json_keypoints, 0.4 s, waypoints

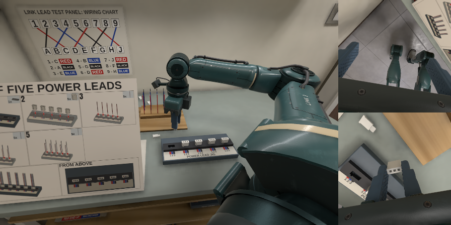R 380 -358 68, 0 0 -100, 44 -90 0, 23. L 460 233 269, 0 0 -100, 0 -100 0, 110. Base. Head -43 35. Camera 94 -60 404, 60 -55 -58, -68 -73 0
{"right": {"points": [379.1, -358.4, 188.0, 370.1, -338.9, 68.0, 389.0, -377.3, 68.0]}, "left": {"points": [460.4, 233.0, 389.2, 460.4, 167.9, 269.3, 460.2, 297.9, 269.2]}, "base": [0.0, 0.0, 0.000], "head": [-0.746, 0.613]}

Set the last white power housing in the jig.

{"right": {"points": [353.8, -322.0, 194.0, 355.6, -312.2, 74.0, 353.0, -332.0, 74.0]}, "left": {"points": [460.4, 232.9, 389.2, 460.4, 167.8, 269.2, 460.3, 297.8, 269.2]}}
